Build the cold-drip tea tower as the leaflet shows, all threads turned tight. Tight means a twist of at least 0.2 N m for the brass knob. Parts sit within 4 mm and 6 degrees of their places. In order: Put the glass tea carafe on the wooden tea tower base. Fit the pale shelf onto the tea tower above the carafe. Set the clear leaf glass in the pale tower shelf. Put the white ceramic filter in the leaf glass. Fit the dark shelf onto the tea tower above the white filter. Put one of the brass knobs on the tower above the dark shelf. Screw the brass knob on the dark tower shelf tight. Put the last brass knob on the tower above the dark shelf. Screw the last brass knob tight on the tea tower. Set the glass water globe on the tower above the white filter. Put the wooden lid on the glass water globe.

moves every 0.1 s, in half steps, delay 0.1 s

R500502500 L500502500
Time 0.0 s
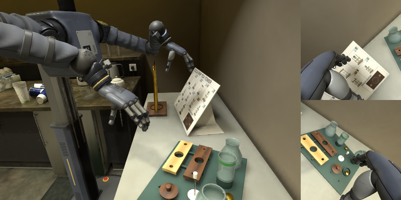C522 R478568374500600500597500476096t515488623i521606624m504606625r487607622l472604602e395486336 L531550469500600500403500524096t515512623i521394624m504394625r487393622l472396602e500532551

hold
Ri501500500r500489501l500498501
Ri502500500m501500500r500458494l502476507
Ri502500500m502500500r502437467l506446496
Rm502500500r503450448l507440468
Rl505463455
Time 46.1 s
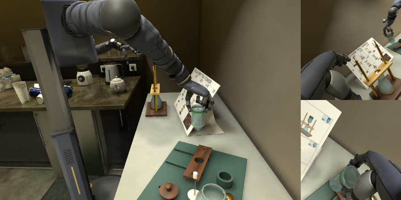C522 R544582425501600500600499492049t515515624i524578625m506579625r490543556l478541551e483494364 L464548575539583460425554539096t515512623i521394624m504394625r487393622l472396602e355542588

R472476603500490500500
R474476602500490500500
R476476603500490500500e556502558
R482476603501490502500e558496567
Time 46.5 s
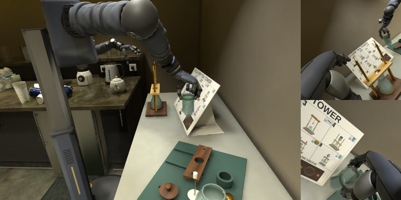C522 R537576447501600500600499499048t515515624i524578625m506579625r490543556l478541551e494495374 L464548575539583460425554539096t515512623i521394624m504394625r487393622l472396602e355542588

R486478605501490502500e557498575
R487480607500490500500e556496584
R487480607500490500500
R489480605502492499500
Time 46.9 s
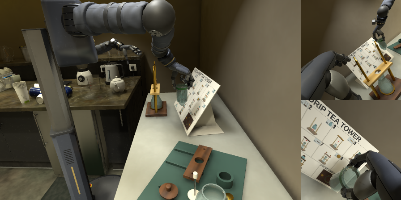C522 R534571470501600500600499507048t515515624i524578625m506579625r490543556l478541551e506495390 L465548575539583460425554539096t515512623i521394624m504394625r487393622l472396602e355542588

R487482607502492499500
R484482606500492500500e533496596
R480482604500490500500e525494597
R474482602502490499500e517496593
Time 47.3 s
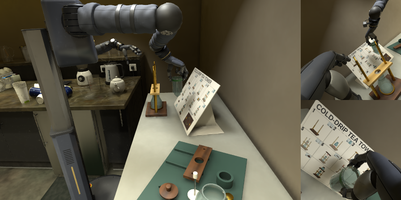C522 R531567493501600500599499513048t515515624i524578625m506579625r490543556l478541551e515495410 L464548575539583460425554539096t515512623i521394624m504394625r487393622l472396602e355542588

R467482600500492500500e511498595
R456482596500492500500e506498595
R446484590502490499500e501498588
R436484583502490499500e496498585
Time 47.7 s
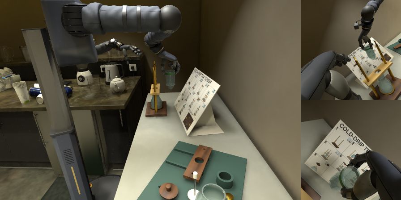C522 R523563515501600500598499520048t515515624i524578625m506579625r490543556l478541551e517495431 L464548575539583460425554539096t515512623i521394624m504394625r487393622l472396602e355542587

R427486575500490500500e490500584
R421490565500490500500e487502577
R424500549500492500500t502523495m500488497e485508565
R445516530e487514545
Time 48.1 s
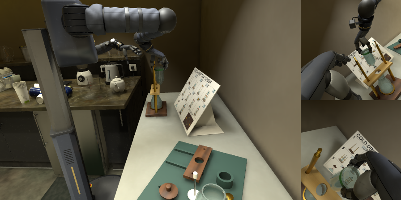C522 R507560531501600501596498527048t515515624i524578625m506579625r490543556l478541551e515495449 L464548575539583460425554539096t515512623i521394624m504394625r487393622l472396602e355542588

R470532513501498502500e491518525
R490526503
hold
R500502497
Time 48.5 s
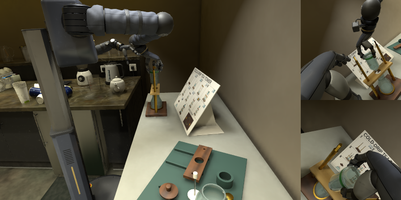C522 R501564534501600501596499528048t515515624i524578625m507579625r490543556l478541551e513498456 L464548575539583460425554539096t515512623i521394624m504394625r487393622l472396602e355542588

hold
hold
hold
R502504499499498498500
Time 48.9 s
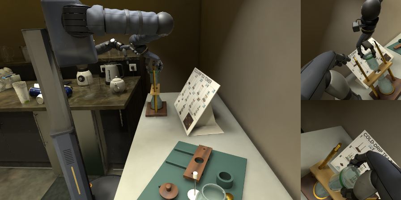C522 R501564533501600501596499528048t515515624i524578625m507579625r490543556l478541551e513498456 L464548575539583460425554539096t515512623i521394624m504394625r487393622l472396602e355542588

R503508498
R502516499
R499526498
R497530500
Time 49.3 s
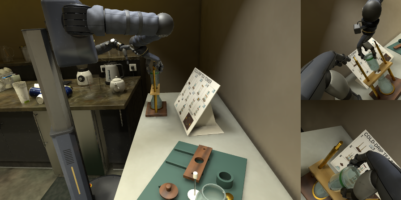C522 R501567533502600500596498529048t515515624i524578625m507579625r490543556l478541551e513499456 L464548575539583460425554539096t515512623i521394624m504394625r487393622l472396602e355542588

R500530500
R502530499
R502530499
R500518500
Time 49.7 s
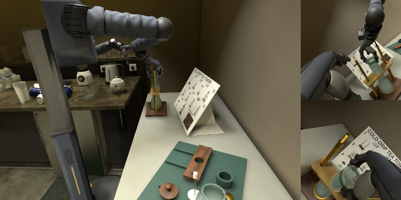C522 R501573533501600500596498529048t515515624i524578625m507579625r490543556l478541551e512503456 L464548575539583460425554539096t515512623i521394624m504394625r487393622l472396602e355542588

hold
R499504498
hold
R499504498498500501500t502517498i498491499m500491498
Rt501506500i499497500m500497500
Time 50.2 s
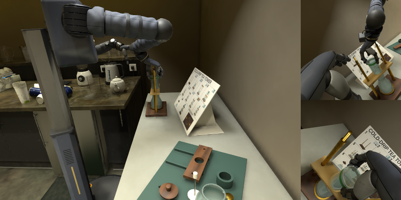C522 R501574533502600501596498529048t516515624i524578625m507579625r490543556l478541551e512504457 L464548575539583460425554539096t515512623i521394624m504394625r487393622l472396602e355542588

Rt500499500i500501500m500501500
Rt500498500i500502500m500502500
Rt500497500i500503500m500503500
R500504500t500496500i500504500m500504500
Rt500495500i500505500m500505500r500498504l500499502
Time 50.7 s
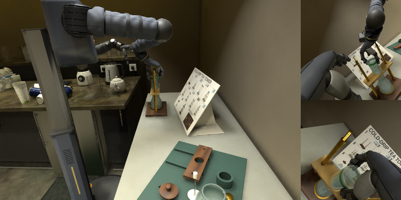C522 R501575533501600500596499529054t516512624i524581625m507581625r490543556l478541551e512504457 L464548575539583460425554539096t515512623i521394624m504394625r487393622l472396602e355542588

Rt499497500m500503500l500498505
Rr500498507l500499504
Rr500500504
Rr500500504l501500502
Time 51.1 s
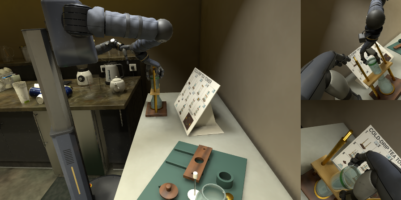C522 R501575533501600500596499529063t515508624i524585625m507586625r490541560l478540555e512504457 L464548575539583460425554539096t515512623i521394624m504394625r487393622l472396602e355542588

Rr500500502
Rr500500502l500500502
Rr500500502l500500502
hold
R502498499r500499501
R502474499e504476499
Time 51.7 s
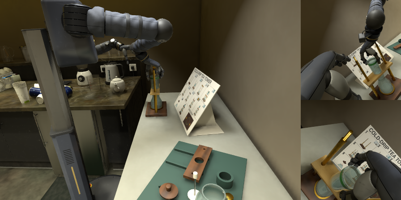C522 R501575533501600500596499529063t515508624i524586625m507586625r490541566l478540559e512504457 L464548575539583460425554539096t515512623i521394624m504394625r487393622l472396602e355542588

R503452498l501499501e506464498
R524450489500504500500e511462481
R550464476500508500500
R567484462500510500500
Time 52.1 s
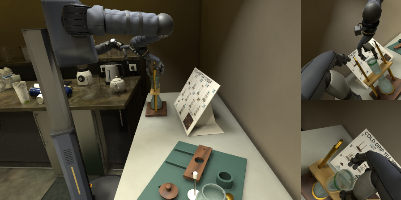C522 R503566532501600500596499528063t515508624i524586625m507586625r490540566l479539560e513498455 L464548575539583460425554539096t515512623i521394624m504394625r487393622l472396602e355542588

R573502448500510500500t500504500i500496500m500496500
R571510429500512500500t500512500i500488500m500488500
R562514413500514500500t500502500i500496500m500495500e510492416
R547514405500514500500t500506500i499497500m500497500r500500499l500500499e505492412
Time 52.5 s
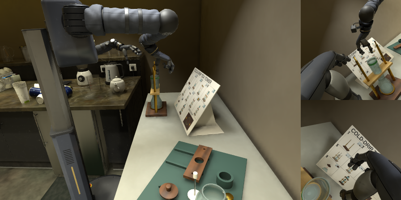C522 R518565521501600500598499520054t515512624i524581625m507581626r490540566l479539560e516497441 L465548575539583460425554539096t515512623i521394624m504394625r487393622l472396602e355542588

R535510399500514500500t500502500i500496500m500496500r500501500l500501500e500492406
R523512393500514500500t500504500i500495500r500501500e493498404
R514512392500512500500t500504500i500496500r500500501e486500401
R507514393500512500500t500507499i500497499m500497499r500500499e480498404
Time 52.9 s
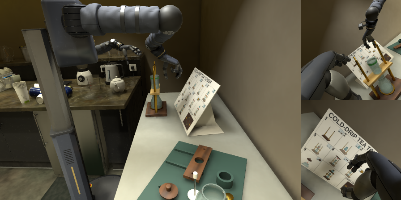C522 R527567500501600500600499510043t515517624i524575625m507575626r490541566l479540560e517495421 L464548575539583460425554539096t515512623i521394624m504394625r487393622l472396602e355543588

R502514392500512500500t501514498i499493499m499493498r500500497l500500498e473498404
R496516391498512501500t500501500i500501500m500501500r500499500l500499500e467496406
R493518394498512501500t500496501i500502501m500503501r500500501e460498404
R493522394500510500500m500504501e451502409
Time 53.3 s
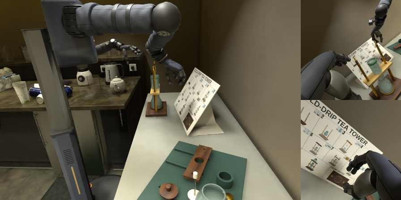C522 R527570476501600500600499501028t516527623i523570625m506570624r490540565l479539559e511495400 L464548575539583460425554539096t515512623i521394624m504394625r487393622l472396602e355542588

R493526394500510500500e445500411
R494526393500512500500
R496528394500512500500
R496530394498512501500
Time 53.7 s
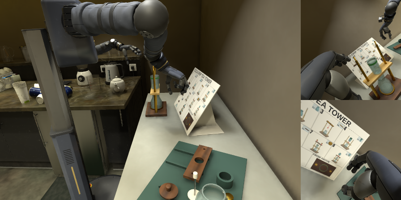C522 R526574453501600501600499492038t515521625i524573626m506574625r490540566l479539560e499495379 L464548575539583460425554539096t515512623i521394624m504394625r487393622l472396602e355543588

R497530396498512501500
R500530396499510498500
R501532395499510498500
R501532395500512500500
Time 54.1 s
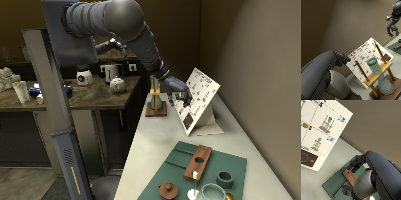C522 R526581430501600500599499484038t515521625i524573626m506574625r490540566l479539560e483495364 L464548575539583460425554539096t515512623i521394624m504394625r487393622l472396602e355542588

R503530394500512500500
R504526395500512500500
R504524395500512500500
R506522394500512500500
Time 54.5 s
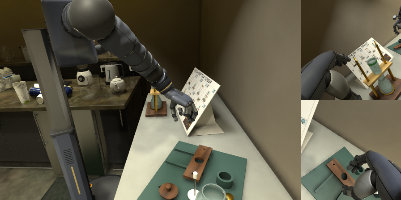C522 R526587407501600500597500475038t515521625i524573626m506574625r490540566l479539560e468493356 L464548575539583460425554539096t515512623i521394624m504394625r487393622l472396602e355542588

R504522392500510500500e448492482 Le499500498
R503520394500510500500e450496486
R503518394500512500500
R499516392500512500500
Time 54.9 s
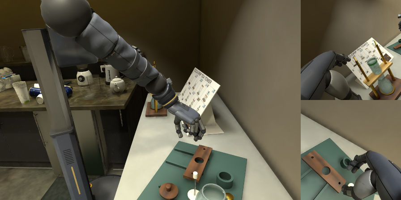C522 R527591383500600500595500468038t515521625i524573626m506574625r490540566l479539560e457491352 L464548575539583460425554539096t515512623i521394624m504394625r487393622l472396602e355543587

R501516398499510498500
R500524419499508498500
R498532443500506500500
R499524470
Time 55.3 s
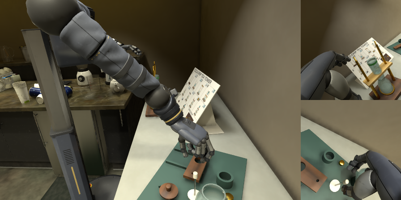C522 R527595362501600500592499461038t515521625i524573626m506574625r490540566l479539560e453489351 L464548575539583460425554539096t515512623i521394624m504394625r487393622l472396602e355543588

hold
hold
hold
hold
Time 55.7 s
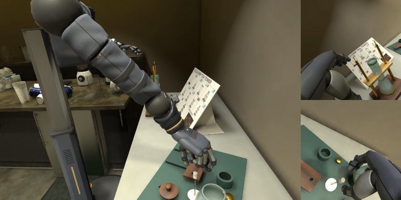C522 R527598358501600500591500460038t515521625i524573626m506574625r490540566l479539560e454490351 L465548575539583460425554539096t515512623i521394624m504394625r487393622l472396602e355543588

R502522499498502501500t500504500i500496500m500496500
R503542498t500506499i500497499m500498499e543506509
R503546498t500503500i500497500m500497500e550506514
R500540500t500504500i500498500
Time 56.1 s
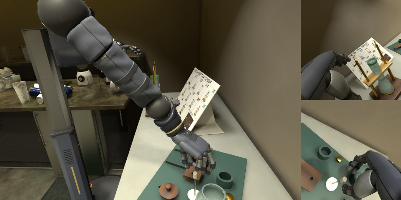C522 R528602358500600500591500459032t515524624i524570625m506571625r490540566l479539560e459491352 L464548575539583460425554539096t515512623i521394624m504394625r487393622l472396602e355543588

R500524503t500508498i500496499m500496499r500500498l500501498
Rt500499500i501500500m500499500r499500500l500501500
Ri500501500r500500501
Rt500500501i500498501m500497501r500500501l500500501
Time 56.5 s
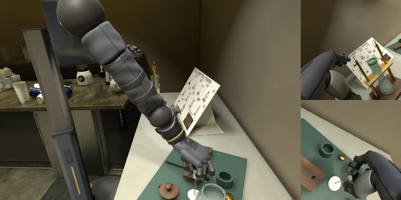C522 R528607358500600500591500459023t515529623i524567625m506568625r490540565l479539559e464492354 L465548575539583460425554539096t515512623i521394624m504394625r487393622l472396602e355542587

Ri500496500m500496500
Rt500505500i500495500m500495500
Rt500505500i500494500m500495500
Ri500495500m500495500
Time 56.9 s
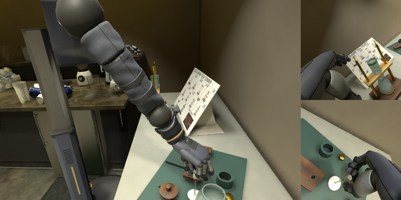C522 R528607358500600500591500459021t515529624i524565625m506565625r490540566l478539560e464492354 L464548575539583460425554539096t515512623i521394624m504394625r487393622l472396602e355542587

Rt500504500i500494500m500495500
Rt500504500i500494500m500495500
Rt500504500i500494500m500495500
Rt499500500i500494500m500495500
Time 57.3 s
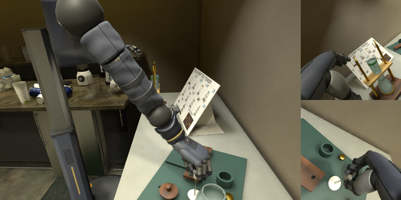C522 R528607358500600500591500459009t515534625i524558626m506559625r490540566l478539560e464492354 L464548575539583460425554539096t515512623i521394624m504394625r487393622l472396602e355542587

Rt500503499i499498499m500499499
Rt501510497i499497498m500498498r500500499l501500499
Rt501516495i498496497m500496497r500500497l501500497
Rt502516495i498493497m500494497
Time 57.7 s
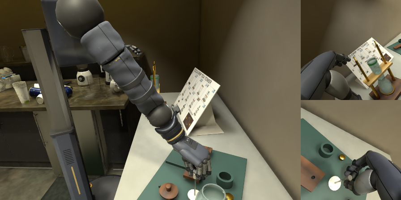C522 R528607358500600500591500459007t515534625i524555626m506557625r490540566l479539559e464492354 L464548575539583460425554539096t515512623i521394624m504394625r487393622l472396602e355542587

Rt501514495m500493497r500500497l501500497
Rr500500497
Rl500500498
Rr500500497l500500498
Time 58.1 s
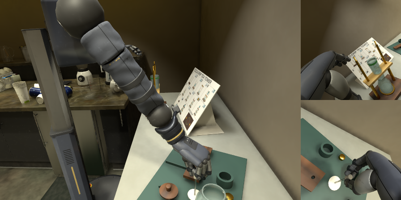C522 R528607358500600500591500459005t515536624i524556625m507557625r490540562l479540556e464492354 L464548575539583460425554539096t515512623i521394624m504394625r487393622l472396602e355542587

R500498500
R499474506r500501497l500501498
R497448515500498500500e460474485 Le498500501
R493442543500494500500
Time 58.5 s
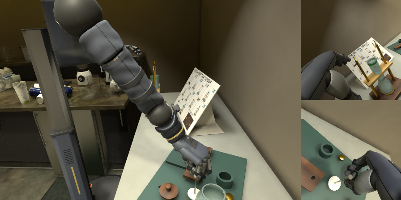C522 R528605358500600500591500459005t515536624i524556625m507557625r490540559l479540554e462491353 L465548575539583460425554539096t515512623i521394624m504394625r487393622l472396602e355542587

R494448573500492500500t502513496r500501498l500501498
R497460596499490498500
R498472604500488500500
R500478607500488500500r499501499
